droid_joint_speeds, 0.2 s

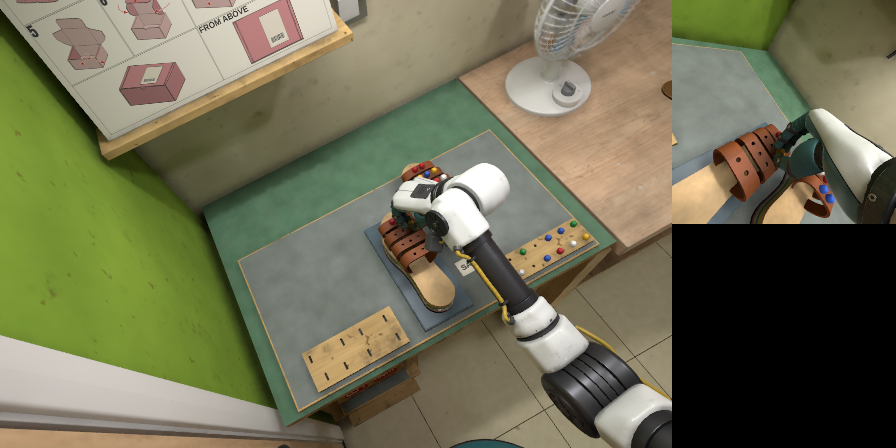R joints 42 5 72 18 -76 -19, 651 -232 131, 6 2 -100, 95 32 6, 5, tips 15 36 124, 23 55 125, 7 57 125, -10 42 59, -21 41 53. Torso joints 451. Base. Camera 338 22 896, 47 -16 -87, -58 -79 -17

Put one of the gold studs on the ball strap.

[-0.02, 0.00, -0.01, 0.00, 0.02, -0.01, 1.00, 0.000, 0.000, 0.000, 0.000, 0.000, 0.000, 0.000, 0.000, 0.000, 0.000, 0.000, 0.000, 0.000, 0.000, 0.000, 0.000, 0.000, 0.000, 0.00]
